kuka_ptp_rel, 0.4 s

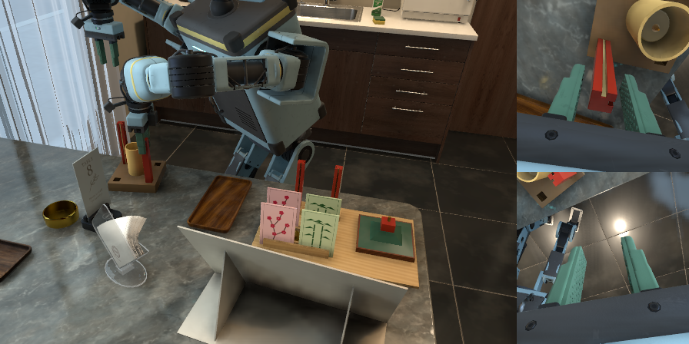R joints 153 54 -104 123 118 -93 38, 379 -235 353, -1 0 -100, 48 -88 0, 38. L joints 127 12 -108 109 95 -71 54, 396 1 158, 1 0 -100, -65 -76 -1, 37. Torso joints 421. Base. Camera 833 1084 783, -53 -66 -53, -79 62 3

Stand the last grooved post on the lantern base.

L: PTP_REL {A1 2.22, A2 0.95, A3 2.63, A4 0.49, A5 2.99, A6 -2.43, A7 -0.81}
